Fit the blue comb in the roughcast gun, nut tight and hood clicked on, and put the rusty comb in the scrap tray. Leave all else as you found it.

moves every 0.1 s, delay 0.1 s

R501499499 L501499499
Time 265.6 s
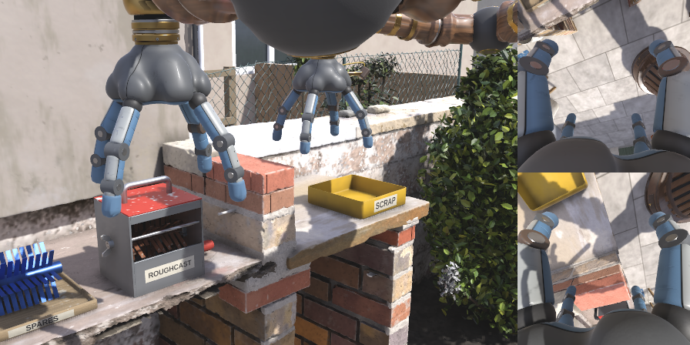C515 R533563561500600500460500408195t500390679i609500679m500609679r391500679e635503583 L466550426500600500540500592195t500610679i610500679m500390679r390500679e509491331

Le498493502
Le497483501
Le496475502
Le497471500
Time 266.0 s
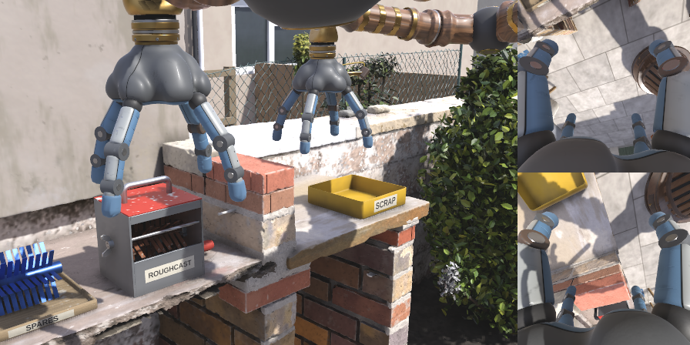C515 R533563561500600500460500408195t500390679i609500679m500609679r391500679e634503583 L466550426500600500540500592195t500610679i610500679m500390679r390500679e508484330

Le497471502
Re497501499 Le498474503
Re496500499 L501499500e498475504
Le498473507
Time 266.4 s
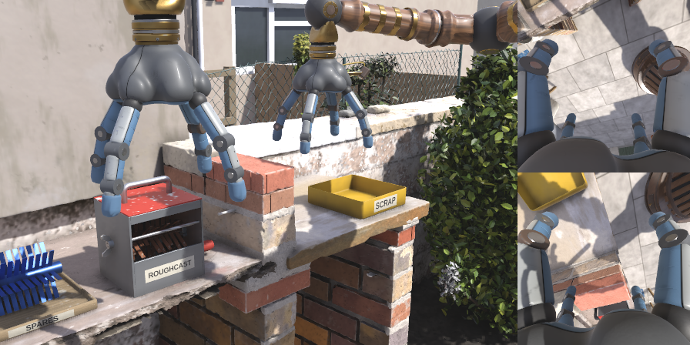C515 R533563561500600500460500408195t500390679i609500679m500609679r391500679e634503583 L466551426500600500540500592195t500610679i610500679m500390679r390500679e508471330

Le499475506
Le500474506
Le500474508
R501499499t500502500i499500500m500499500r501500500 L501499498t500498500i498500500m500502500r502500500e501476507
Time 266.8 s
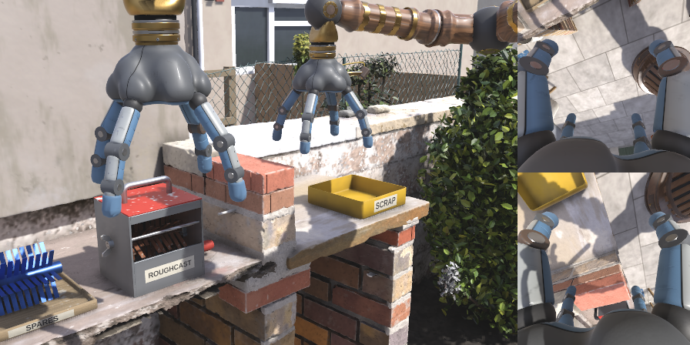C515 R533563561500600500460500408195t500390679i609500679m500609679r391500679e634503583 L466551426500600500540500592195t500610679i610500679m500390679r390500679e508458332

R501495491t500507500i493500500m500493500r507500500 L506499490500499500500t500497501i495500502m500504502r505500502e503484498
R502489481t500512500i488500500m500488500r512500500 L513499480500497500500t500484504i476500506m500524506r524500506e507492484
R502486476t500511500i489500500m500489500r511500500 L515499473501497500500t500498500i498500500m500502500r502500500e509496478
R502485474t500508500i489500500m500489500r511500500 L516499472501497500500t500489502i483500503m500517503r517500503
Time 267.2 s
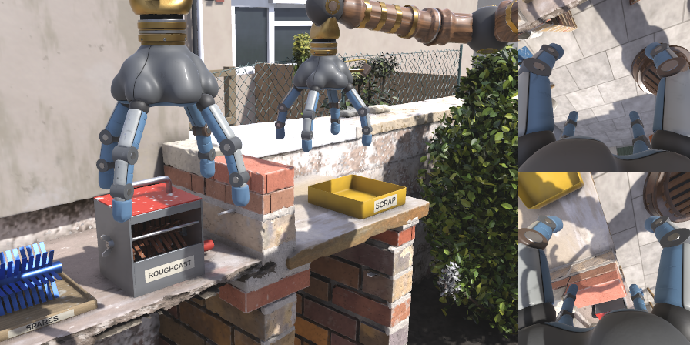C515 R533560556500600500460500408179t500400679i600500679m500600679r400500679e634503583 L470551421500600500538500593177t500600681i597500683m500403683r403500683e510453329

R501486475t500505500i489500500m500489500r511500500e489488500 L516498473500496500500t500507497i510500496m500489496r490500496
R501487476t500505500i489500500m500489500r511500500e488478502 L515499474500496499500t500505498m500491497
R501488478500501500500t500506500i489500500m500489500r511500500e489482501 L515500475500497499500m500489496
R502490477t500507500i489500500m500489500r511500500e488493498 L516500475500497500500
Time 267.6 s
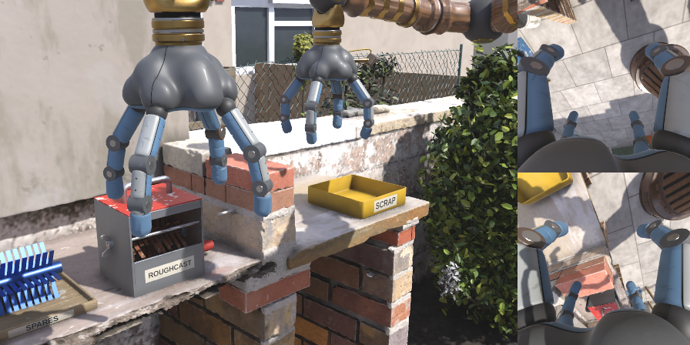C515 R533553544500600501459501409155t500410679i585500679m500585679r415500679e629496583 L477550407500600500532500595190t500605679i604500679m500396680r396500679e517450315

R502492477499502500500t500508500i489500500m500489500r511500500e489499497 L516499475499497500500
R502492477499503500500t500508500i489500500m500489500r511500500 L516498474499496499500
R502494479500504500500t500509500i489500500m500489500r511500500 L516499474500496499500
R502496479500506500500t500509500i488500500m500488500r512500500e488493497 L516499474500497500500
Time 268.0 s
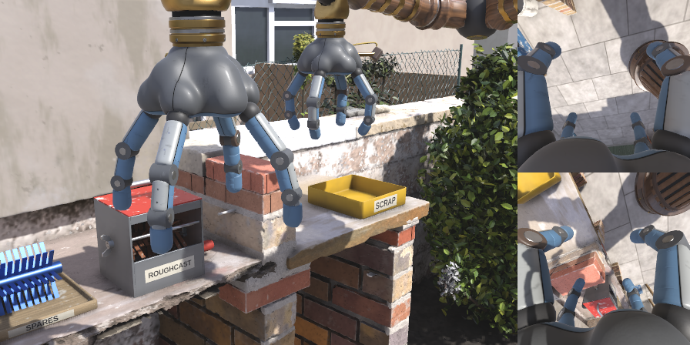C515 R534551535500600500456500410135t500419679i573500679m500573679r427500679e626495582 L483550397500600500528500596191t500606679i605500679m500395679r395500679e522448307

R502498479499508500500t500509500i488500500m500488500r512500500e489484499 L515499474500497500500
R502498480499508500500t500509500i488500500m500488500r512500500e488486498 L516499475500497500500
R502499480500508500500t500511500i487500500m500487500r513500500 L516499475500497500500
R501499480500508500500t500512500i487500500m500487500r513500500 L516499475500496499500e517495483
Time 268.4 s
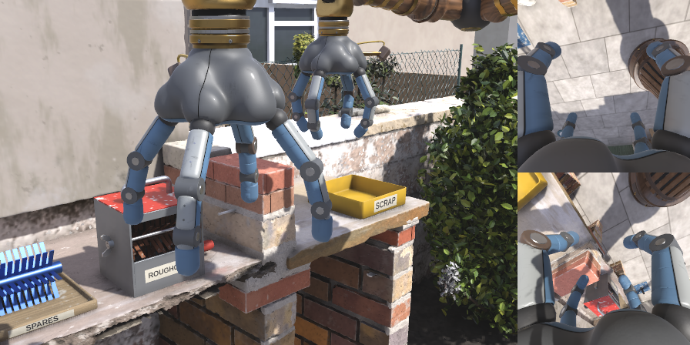C515 R534550524500600501444501417105t500432679i557500679m500557679r443500679e621490581 L491550384499600500522500597191t500606679i605500679m500395679r395500679e533446294

R502499480499507500500t500512500i487500500m500487500r513500500 L516499475500496499500
R502499481499507500500t500513500i487500500m500487500r513500500 L516499475499497500500
R502500480500508500500t500513499i487500499m500487499r513500499 L516499475499497500500
R502500480500508500500t500513499i486500499m500486499r514500499 L516499475500497500500
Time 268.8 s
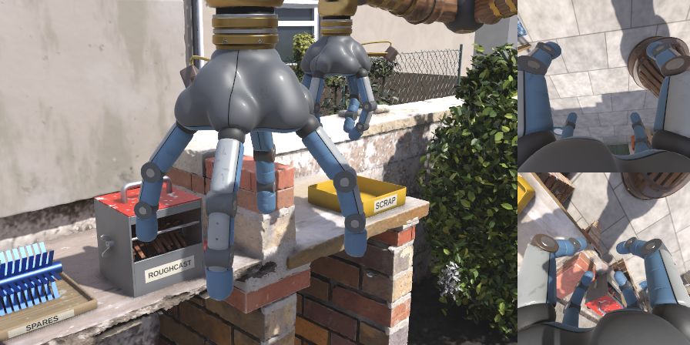C515 R535550515500600500434500425072t500449679i541500679m500541679r459500679e616492579 L497550373500600500517500599191t500606679i605500679m500395679r395500679e543443286

R502499480500508500500t500513500i487500500m500487500r513500500 L516499475500497500500e521496484
R502499481500508500500t500512500i488500500m500488500r512500500 L516499475500496500500e521494486
R502500481500507500500t500512500i495500500m500495500r505500500 L516499475500496499500
R502500480499507500500t500512500i495500500m500495500r505500500 L517499475500497499500
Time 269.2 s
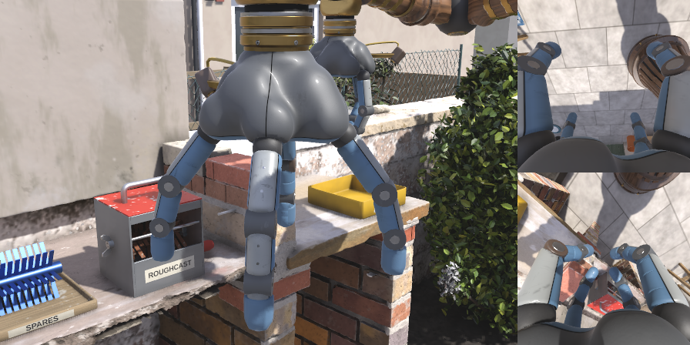C515 R535550506500600501426501433043t500465679i527500679m500527679r473500679e611493576 L504550362500600501512499599191t500606679i605500679m500395679r395500679e555441278

R502499481499508500500t500504499i496500498m500496498r504500498e487500493 L516499475499497500500
R502499481500508500500t500511494i479500490m500479490r521500490 L516499475499496500500
R502499484500507500500t500503500i499500500m500499500r501500500 L516499475500496500500
R502500488500505500500t500501502 L516499476500497500500e525495489
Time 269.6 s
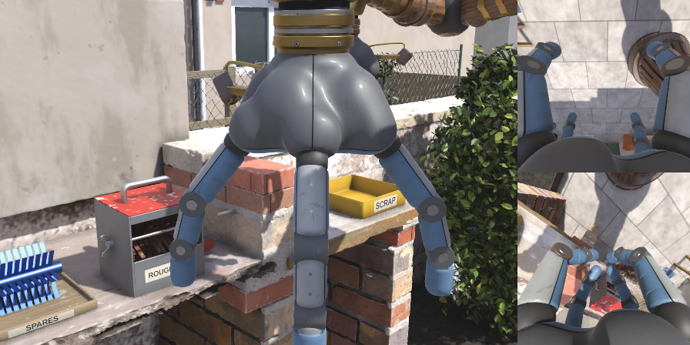C515 R535550498500600500418501443019t500476676i515500674m500515674r485500674e606494573 L511550350500600500506500600191t500606679i605500679m500395679r395500679e568440271

R502500491500504501500t500498503i510500505m500510505r490500505 L516499476500497500500e525494491
R502499492499503501500t500501501 L516499476500496500500
R502499494499502500500 L517499475499497500500
L516498474499497500500
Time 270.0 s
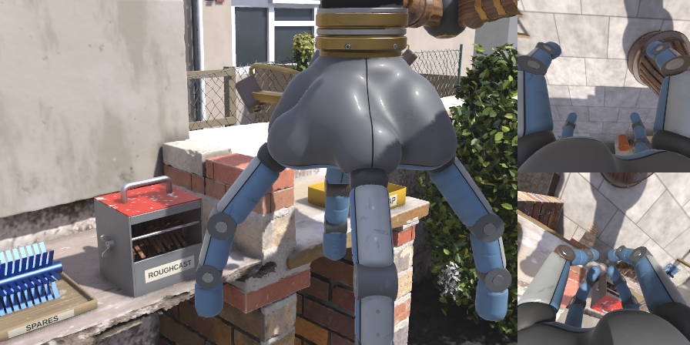C515 R536550494500600500415500447030t500475679i524500679m500524679r476500679e604494572 L517550340499600501502499600191t500606679i605500679m500395679r395500679e578438267

L516499475500496499500e526492495
L517499476500497499500e520472505
L515499478500497500500e511450518
L514499479499497500500e504444526
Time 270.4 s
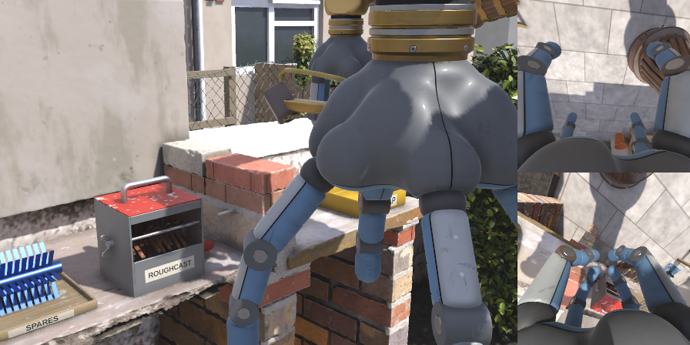C515 R536550494500600500415500447030t500475679i525500679m500525679r475500679e604494572 L524550328500600501496499600191t500606679i605500679m500395679r395500679e592425268

L511498484499498500500e501458523
L506498492e500481511
L502499497500499500500e498496502
hold
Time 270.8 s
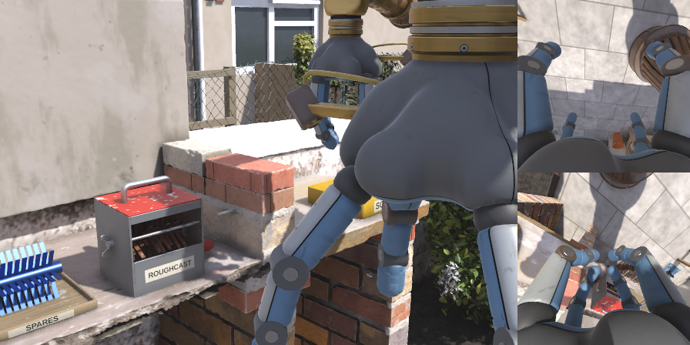C515 R536550494500600500415500447030t500475679i525500679m500525679r475500679e604494572 L527550323500600500494500600191t500606679i605500679m500395679r395500679e593414274

hold
hold
L502498502
R503499502 L503497502
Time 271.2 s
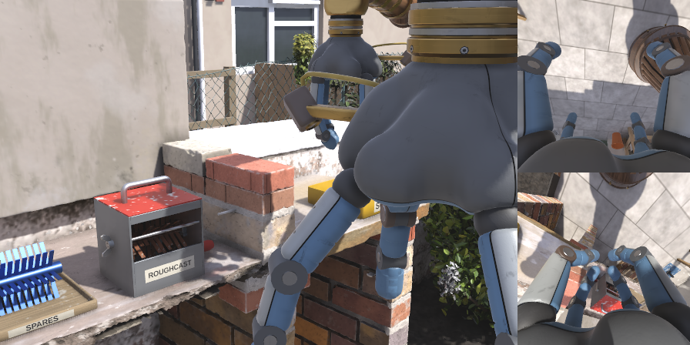C515 R535550494500600500415500447030t500475679i525500679m500525679r475500679e604494572 L527550323500600500494500600191t500606679i605500679m500395679r395500679e593414274

L503498502
hold
hold
hold
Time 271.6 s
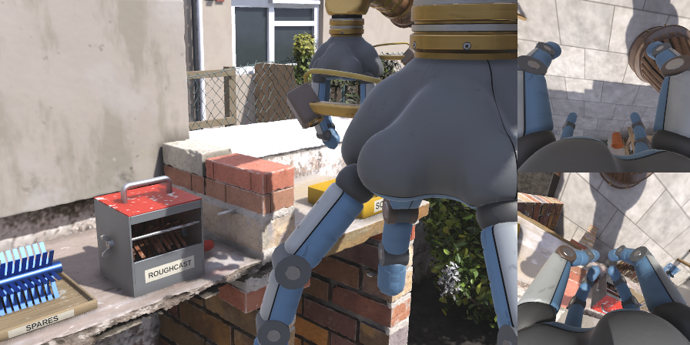C515 R536550494500600500415500447030t500475679i525500679m500525679r475500679e604494572 L527550323500600500494500600191t500606679i605500679m500395679r395500679e593414275

B502499498
B506498495
B512497490
B518495485
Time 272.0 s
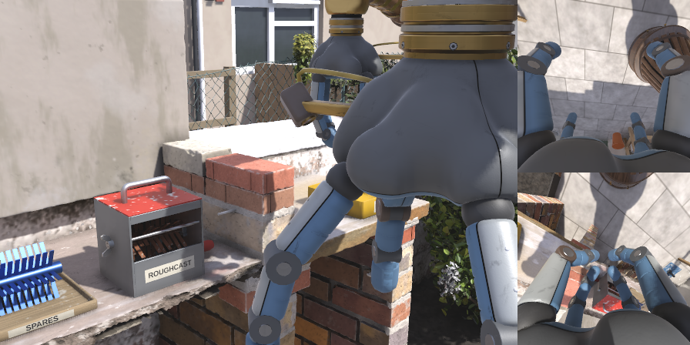C515 R535549498500600500414500448030t500475679i525500679m500525679r475500679e604494574 L524550327500600500495500600191t500606679i605500679m500395679r395500679e588414277

L499499502 B524493480
B529492476
B533490472
B537489468
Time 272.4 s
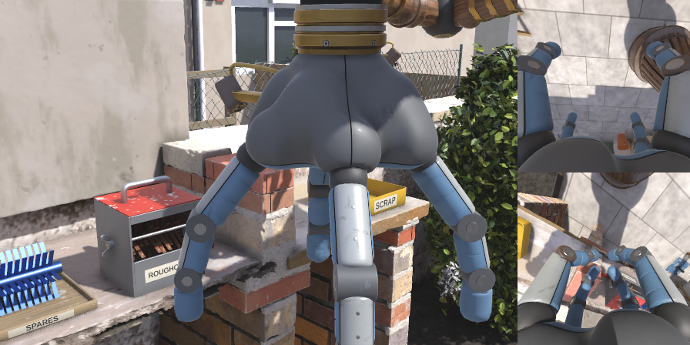C515 R531550515500600500411500455030t500475679i525500679m500525679r475500679e606495586 L508550346500600500503500600191t500606679i605500679m500395679r395500679e568414291

B541487465
B544486462
B546485460
B548485458
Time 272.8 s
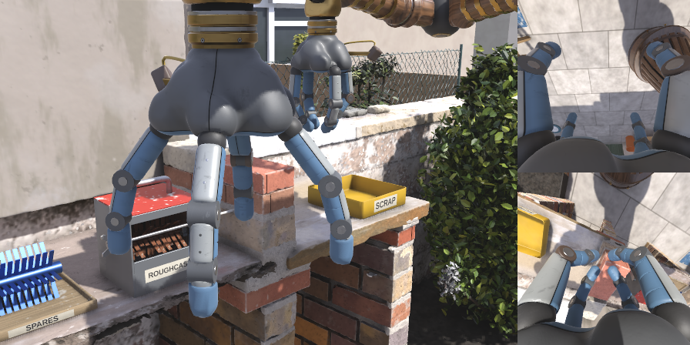C515 R529550539500600500407500464030t500475679i525500679m500525679r475500679e610494600 L488550373500600500513500599191t500606679i605500679m500395679r395500679e547414309

B550484457
B552484456
B552484456
B551484456
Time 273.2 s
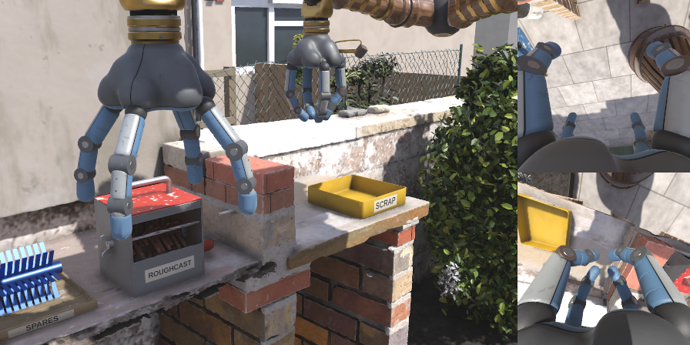C515 R530550575500600500402500479030t500475679i525500679m500525679r475500679e621494625 L464550417500600500528500596191t500606679i605500679m500395679r395500679e510414349

B550484457
B548485458
B546486460
B543487463
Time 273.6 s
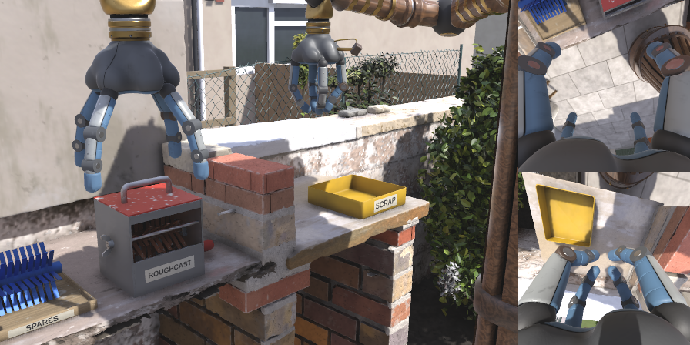C515 R535550606500600500400500492030t500475679i525500679m500525679r475500679e632494644 L450550458500600500540500592191t500606679i605500679m500395679r395500679e486414385

B540488466
B536489469
B532490472
B527492476
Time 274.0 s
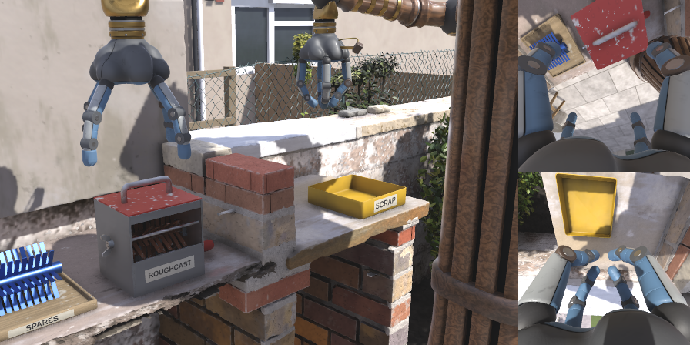C515 R542550629500600500400500502030t500475679i525500679m500525679r475500679e641494657 L442550490500600500549500587191t500606679i605500679m500395679r395500679e471414413

B522493481
B517495486
B512497491
B506499495
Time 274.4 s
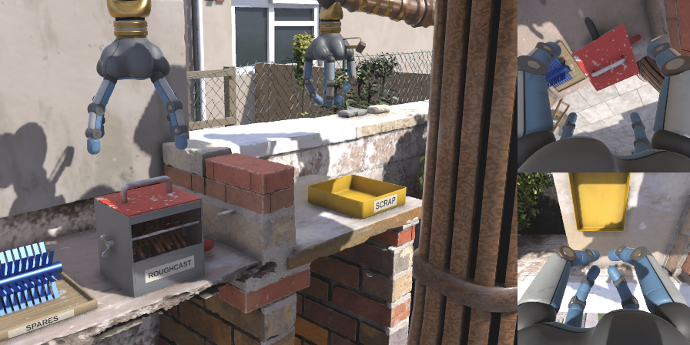C515 R546550639500600500400500506030t500475679i525500679m500525679r475500679e646494662 L440550504500600500553500585191t500606679i605500679m500395679r395500679e465414425

hold
hold
hold
hold
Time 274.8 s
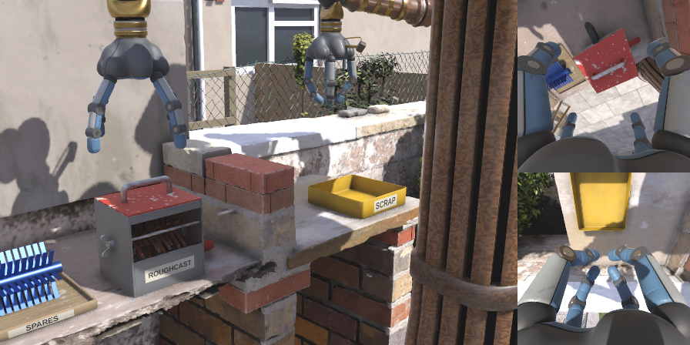C515 R546550639500600500400500506030t500475679i525500679m500525679r475500679e647494663 L439550505500600500553500585191t500606679i605500679m500395679r395500679e464414428

hold
R502510501 L502500501500504500500
R502522499 L502502499500509500500
R503534499 L503503499500513500500
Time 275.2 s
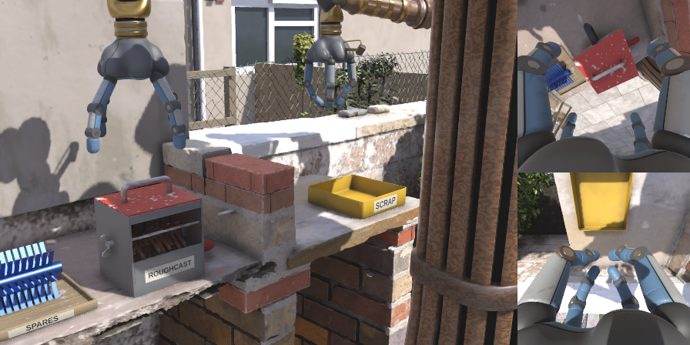C515 R546555640500600500400500507030t500475679i525500679m500525679r475500679e647497662 L439550506500600500559500581191t500606679i605500679m500395679r395500679e463415427

R504543500e505522494 L503504500500516500500
R504546500e505522493 L503505500500518500500
R504547500e504523492 L503505500500518500500
R503547500e504523492 L503504500500518500500
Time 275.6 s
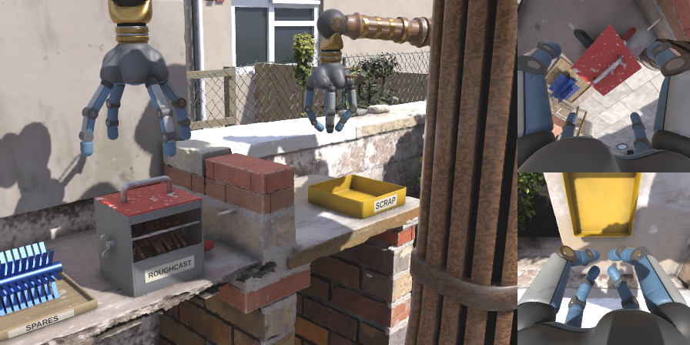C515 R547575640501600500400501507030t500475679i525500679m500525679r475500679e649508659 L440553506500600500578500562191t500606679i605500679m500395679r395500679e462418426

R503546500500499501500e503523492 L504504500500518500500e495511497
R504546500e503522491 L504505500500518501500e495514495
R504546500e501521491 L503505500500518501500
R503545500 L503504500500517500500
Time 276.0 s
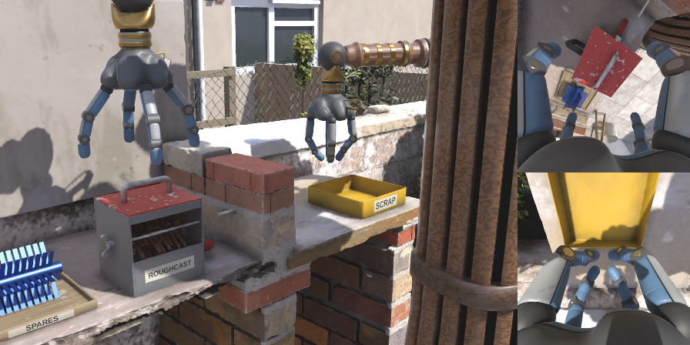C515 R548594640500600499400500506030t500475679i525500679m500525679r475500679e651515656 L441555506499600500591501541191t500606679i605500679m500395679r395500679e461421425

R503542500 L503505501500517500500
R502531500 L503505501500518500500
R502520500 L503505500500518500500
R501513499 L503505499500518500500
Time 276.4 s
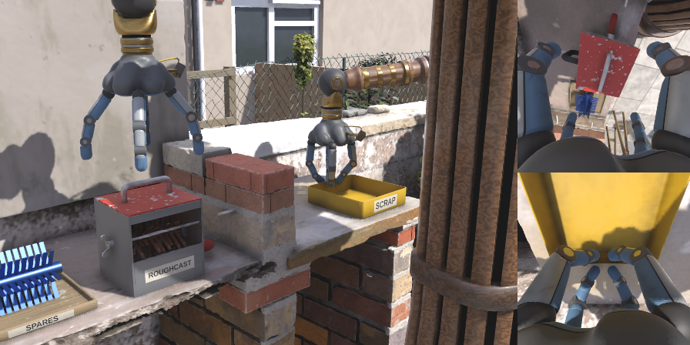C515 R548612640500600499400500506030t500475679i525500679m500525679r475500679e651525651 L442558507500600500599500510191t500606679i605500679m500395679r395500679e459425424

R501508499t500503500i497500500m500497500r503500500 L504504499500518500500e496503502
R501504499t500505500i495500500m500495500r505500500 L503504500500518500500e495502504
Rt500505500i494500500m500494500r506500500 L503504501500517500500e494504504
Rt500505500i494500500m500494500r506500500 L503505501500517500500e494505503
